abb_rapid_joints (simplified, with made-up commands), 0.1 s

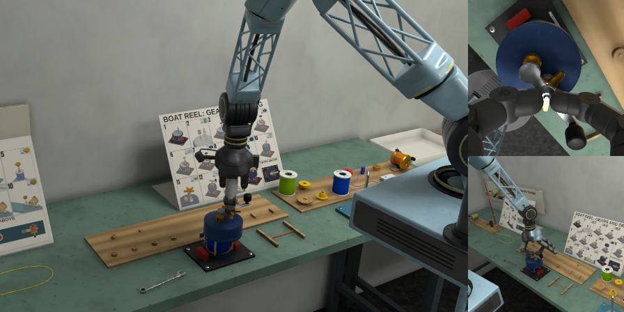R joints -37 47 -27 116 46 28 20, 615 150 138, 0 0 -100, 71 -70 -1, 5, tips 0 -15 158, 30 117 163, 0 14 160, -30 120 161. Torso joints 724. Base. Camera -475 1153 926, 68 -62 -40, -65 -75 7
MoveAbsJ [-37.1,46.9,-27.1,116.3,45.9,28.0,19.9], v10, fine, tool0;
g_MoveTo 5.3;
Set_thumb [0.0,-14.8,157.8];
Set_index [30.3,117.3,162.7];
Set_middle [0.0,13.7,159.7];
Set_ring [-30.3,119.9,161.3];
Set_torso [723.7];
Set_base [0.0,0.0,0.0];

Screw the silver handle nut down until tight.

MoveAbsJ [-32.1,45.3,-20.8,116.4,37.3,24.9,0.2], v300, fine, tool0;
g_MoveTo 8.7;
Set_thumb [0.0,-15.8,157.8];
Set_index [30.3,117.8,162.3];
Set_middle [0.0,15.4,159.6];
Set_ring [-30.3,120.0,161.6];
Set_base [-0.1,0.0,0.0];
